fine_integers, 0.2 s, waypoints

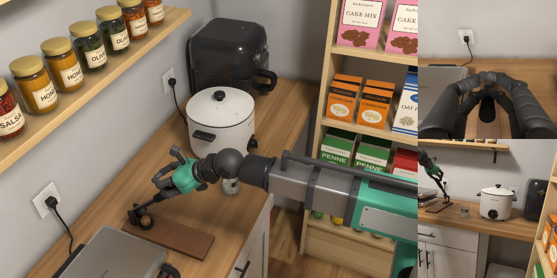R 20 814 245, -4 83 -56, 100 5 -1, 0, tips 18 -7 146, 18 5 146, -18 7 147, -18 -6 146. Camera -574 309 1028, 66 38 -64, 45 -89 -7
1976,81397,24512,-15858,-16583,-8393,0,1842,-683,14647,1842,525,14636,-1842,652,14668,-1842,-577,14638

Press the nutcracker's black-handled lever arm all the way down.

2012,79027,24025,-15986,-16726,-8276,0,1842,-443,14428,1842,166,14416,-1842,178,14425,-1842,-243,14369
